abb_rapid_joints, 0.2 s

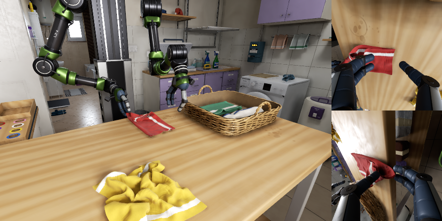R joints -76 -36 109 -90 -69 -69, 317 -66 906, 69 14 -71, -72 0 -69, 30, tips 0 -24 145, 12 23 146, -12 23 146. L joints -14 16 98 -1 -81 -163, 574 77 997, -14 -14 -98, 99 0 -14, 55, tips 0 37 145, 12 -35 147, -12 -36 147. Torso joints 733. Base. Camera 1190 -361 1263, -79 49 -36, 53 85 0
T_ROB_R: MoveAbsJ [-75.9,-35.8,109.5,-89.9,-69.2,-68.9], vmax, fine, tool0;
T_ROB_R: g_MoveTo 30.1;
T_ROB_R: Set_thumb [0.0,-24.1,145.3];
T_ROB_R: Set_index [11.5,22.9,146.4];
T_ROB_R: Set_middle [-11.5,23.3,146.3];
T_ROB_L: MoveAbsJ [-13.9,15.5,98.0,-1.2,-80.5,-163.0], vmax, fine, tool0;
T_ROB_L: g_MoveTo 55.2;
T_ROB_L: Set_thumb [0.0,36.7,145.3];
T_ROB_L: Set_index [11.5,-35.4,146.6];
T_ROB_L: Set_middle [-11.5,-35.7,146.5];
Set_torso [733.1];
Set_base [0.0,0.0,0.0];

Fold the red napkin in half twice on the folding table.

T_ROB_R: MoveAbsJ [-76.7,-35.8,109.6,-89.6,-69.9,-68.9], vmax, fine, tool0;
T_ROB_R: g_MoveTo 30.0;
T_ROB_R: Set_thumb [0.0,-24.7,145.4];
T_ROB_R: Set_index [11.5,23.7,147.0];
T_ROB_R: Set_middle [-11.5,23.8,146.0];
T_ROB_L: g_MoveTo 55.4;
T_ROB_L: Set_thumb [0.0,37.0,145.3];
T_ROB_L: Set_index [11.5,-35.8,146.7];
T_ROB_L: Set_middle [-11.5,-35.6,146.5];
